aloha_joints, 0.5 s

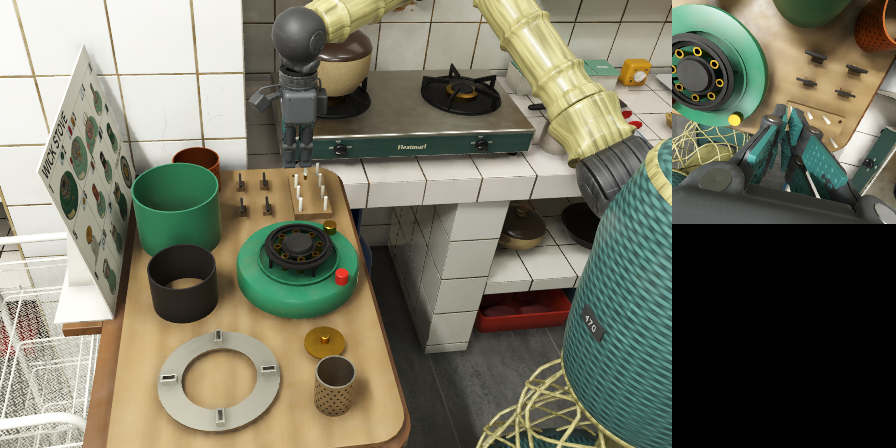R joints 150 58 40 112 -63 -85 40, 632 -368 171, -1 0 -100, -1 -100 0, 5. Torso joints 500. Camera 756 587 800, -16 -76 -63, -98 16 6
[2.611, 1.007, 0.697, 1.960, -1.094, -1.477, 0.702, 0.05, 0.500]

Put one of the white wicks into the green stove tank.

[2.543, 0.825, 0.783, 2.016, -1.004, -1.354, 0.877, 0.00, 0.500]
